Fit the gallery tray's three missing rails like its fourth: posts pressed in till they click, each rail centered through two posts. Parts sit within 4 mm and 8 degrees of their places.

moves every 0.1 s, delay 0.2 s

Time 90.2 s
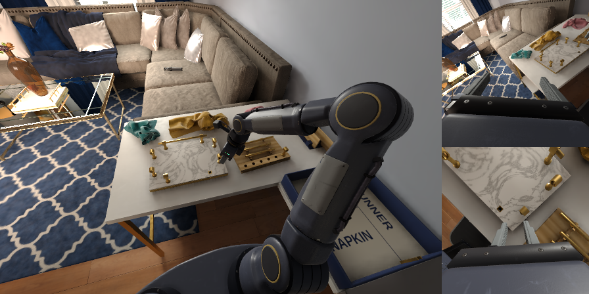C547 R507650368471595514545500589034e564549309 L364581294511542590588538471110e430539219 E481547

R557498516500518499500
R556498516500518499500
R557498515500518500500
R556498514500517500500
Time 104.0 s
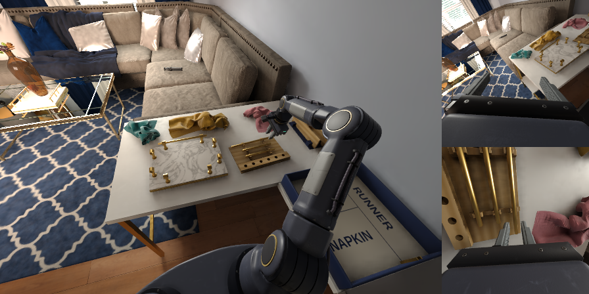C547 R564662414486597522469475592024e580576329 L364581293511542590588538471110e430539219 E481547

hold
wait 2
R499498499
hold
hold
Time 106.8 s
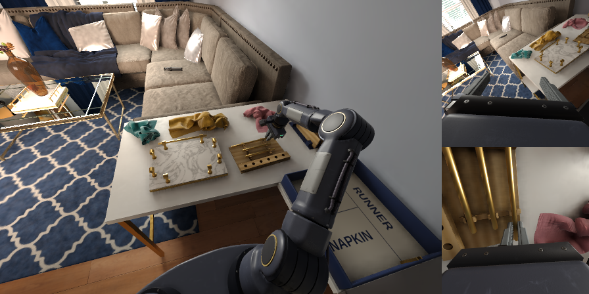C547 R564668416487596523469474591009e580579332 L364581293511542590588538471110e430539219 E481547

R497478494
R494472488500501501500
R487471475500502501500
R481476461499502501500
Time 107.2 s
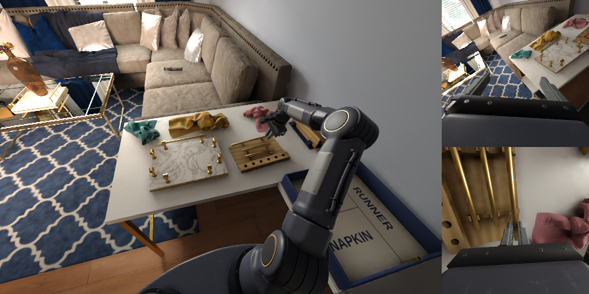C547 R563662414487596523469474591009e579576330 L364581293511542590588538471110e430539219 E481547

R477481452499502500500
R475485449500502500500
R475490449500502501500
R476495451499502501500
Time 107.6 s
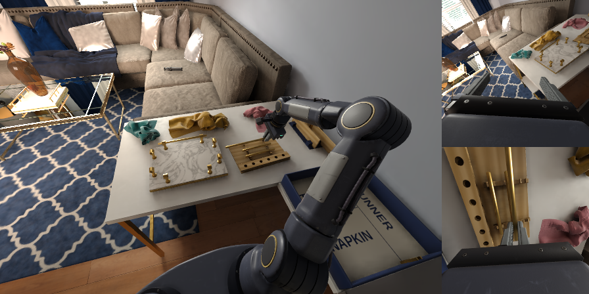C547 R554653398488596524472474592009e578562318 L364581293511542590588538471110e430539219 E481547

R479504458499502501500
R483512466499502501500
R491516480
R496514491
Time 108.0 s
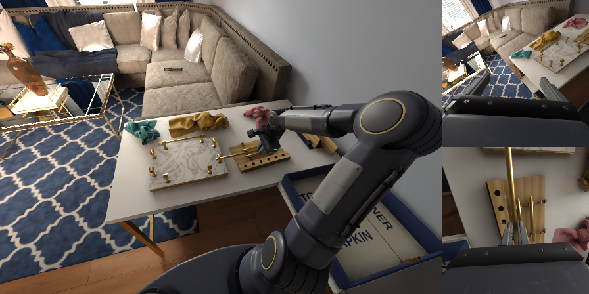C547 R545653379488596524475473593009e574552306 L364581294511542590588538471110e430539219 E481547

R499509496
R500503498
hold
hold
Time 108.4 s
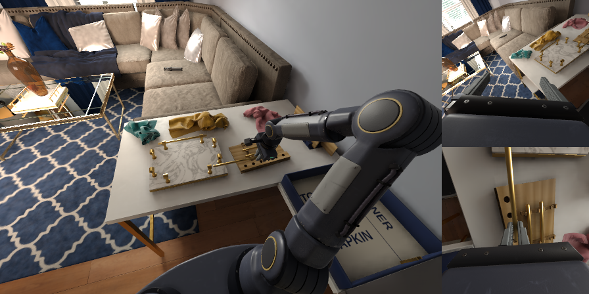C547 R543658375488596524476474593009e574552306 L364581294511542590588538471110e430539219 E481547

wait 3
R499499500
R497498499
R496498498
R495498498
R495499498
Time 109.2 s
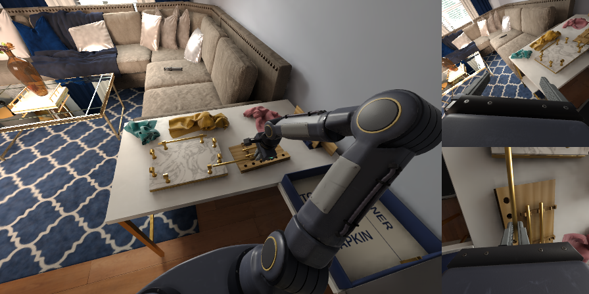C547 R542658375488596524476474593009e573552306 L364581294511542590588538471110e430539219 E481547

R495499498
R495499498
R495499498
R495499498
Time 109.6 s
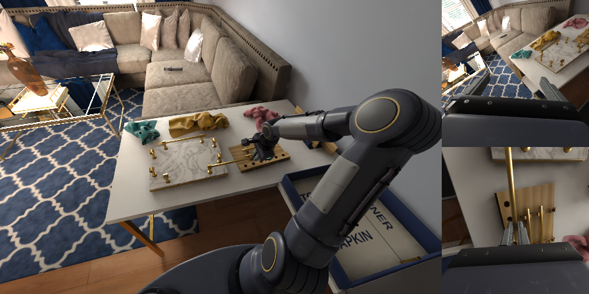C547 R540658375488596524476474593009e573551306 L364581294511542590588538471110e430539219 E481547

R497499498
hold
hold
hold
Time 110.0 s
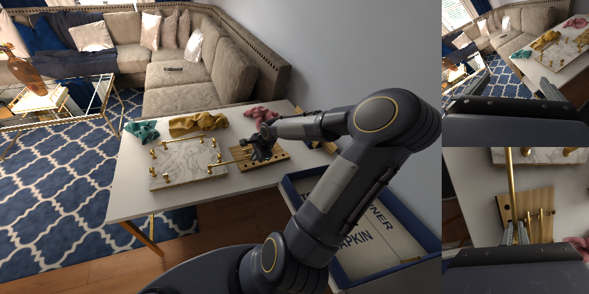C547 R538658374488596524476474593009e572551307 L364581294511542590588538471110e430539219 E481547

hold
R496499498
R490499496
R479499493
R470499491
R462499489
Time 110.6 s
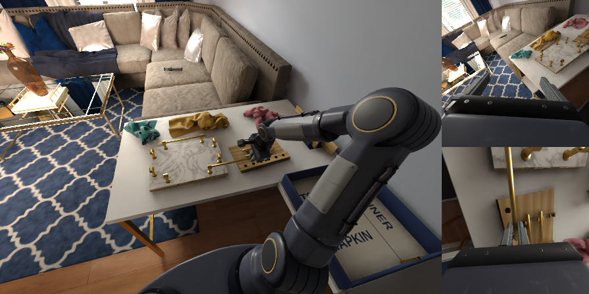C547 R535658373488596524476474593009e571551307 L364581294511542590588538471110e430539219 E481547

R458499487
R455498487e483500511
R455499488e482501512
R458499488500500501500e480502511
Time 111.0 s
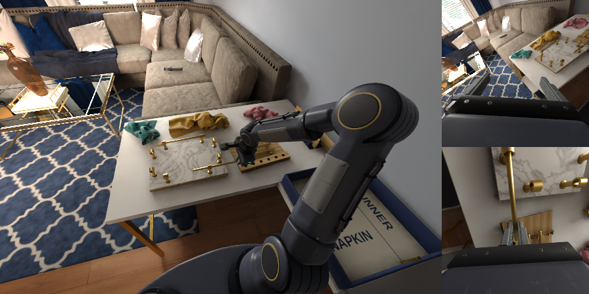C547 R519658369488596524476474593009e565550310 L364581294511542590588538471110e430539219 E481547

R463499489e481502509
R472499492e485502507
R482499494e490501505
R491499497e495501503
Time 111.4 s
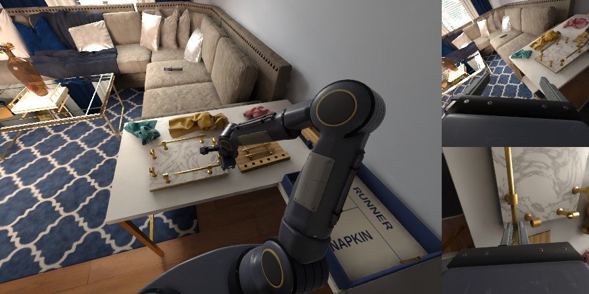C547 R502659365488596524476474594009e557551314 L364581294511542590588538471110e430539219 E481547

Re499501501
hold
hold
hold
